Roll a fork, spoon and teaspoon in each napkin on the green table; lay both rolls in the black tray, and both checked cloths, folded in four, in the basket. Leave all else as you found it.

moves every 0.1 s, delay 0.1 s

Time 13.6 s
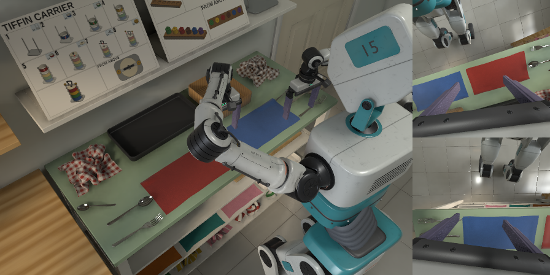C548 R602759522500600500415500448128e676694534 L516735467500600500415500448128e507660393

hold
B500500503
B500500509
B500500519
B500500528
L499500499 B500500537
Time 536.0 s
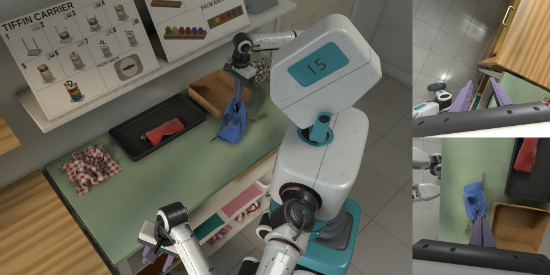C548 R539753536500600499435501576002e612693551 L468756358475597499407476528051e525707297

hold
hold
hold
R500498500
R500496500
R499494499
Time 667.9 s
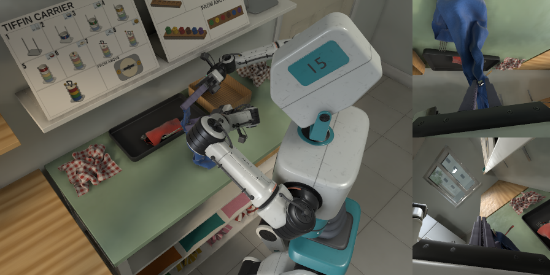C548 R484723488438517423459577550002e599698551 L488745488421550534460500408023e505675410

hold
L499501500500500500497
L498501501500500500490
L497502501
L497502501
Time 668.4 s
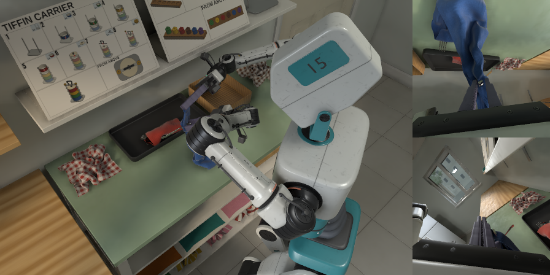C548 R484723488438517423459577550002e599698551 L488745488421550534460500408023e505675410

L498501501
L498501501
hold
L499500500500500500493
L500500500500500500487
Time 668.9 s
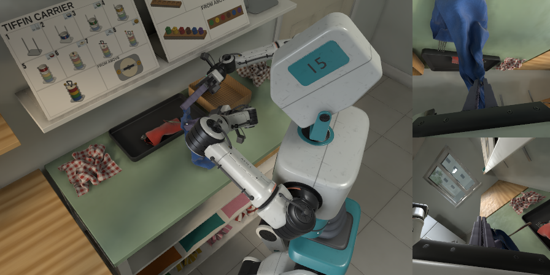C548 R484723488438517423459577550002e599698551 L487746489421550534460500408013e504676410

hold
L500500500
hold
hold
hold
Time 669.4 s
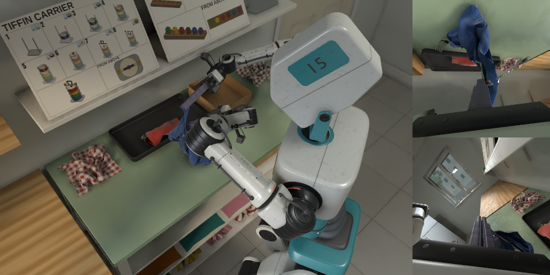C548 R484722488438517423459577550002e599698551 L487746489421550534460500408000e504676410

hold
hold
hold
hold
hold
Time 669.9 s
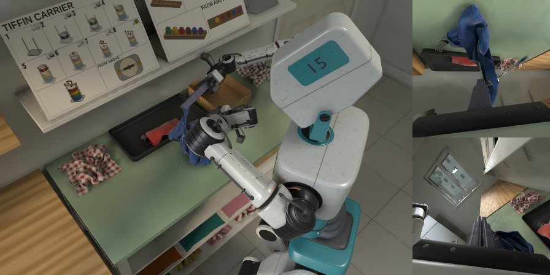C548 R484723488438517423459577550002e599698551 L487746489421550534460500408000e504676410

L500500500500500500510
L499502500
L498504499500500501522
L498506499
L497508499500500500523
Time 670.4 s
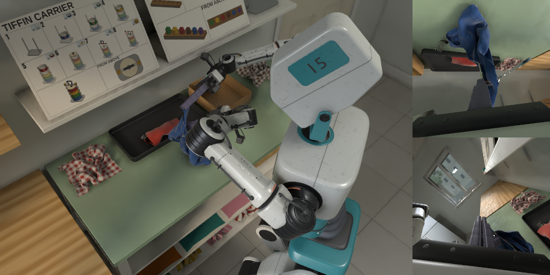C548 R484723488438517423459577550002e599698551 L487747489420550534460500408000e504676410

L494509501
L492508502
L492508503
L492508504
L493507504
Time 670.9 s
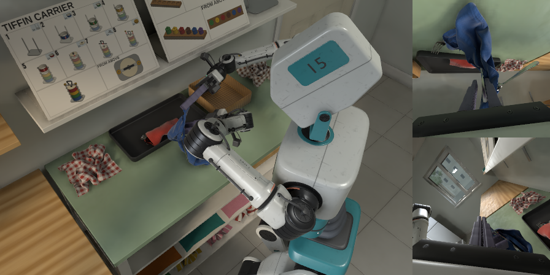C548 R484723488438517423459577550002e599698551 L483751489420550534460500408023e503679411

L494505503
hold
hold
L500500500
Le503497502
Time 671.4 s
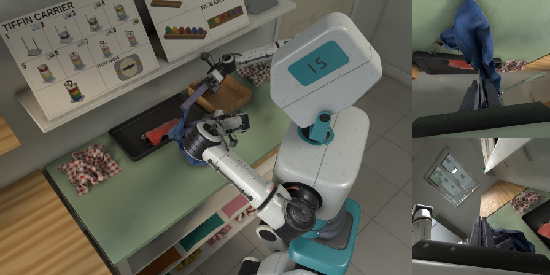C548 R484722488438517423459577550002e599698551 L481753491420550534460500408023e502681411

hold
hold
hold
hold
hold
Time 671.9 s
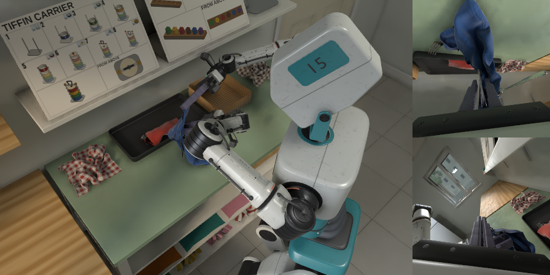C548 R484723488438517423459577550002e599698551 L481753491420550534460500408023e503680411

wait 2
L499501500500500500496
L498501501500500500489
L498501501
L498501501
hold
